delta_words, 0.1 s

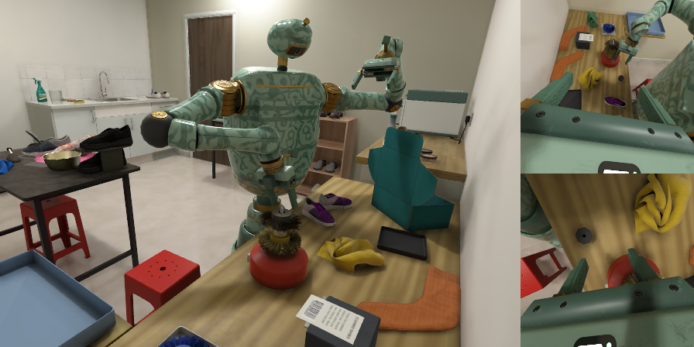R 87 377 842, 31 95 8, 74 -19 -64, 68. L 382 22 1060, -48 60 -64, -76 8 65, 110. Base. Camera 527, 1 32 95, 100 -3 0

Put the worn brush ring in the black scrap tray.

R left 1 up 14 near 14 tipaway 2 cw 9 tipright 3 L right 0 B500500500
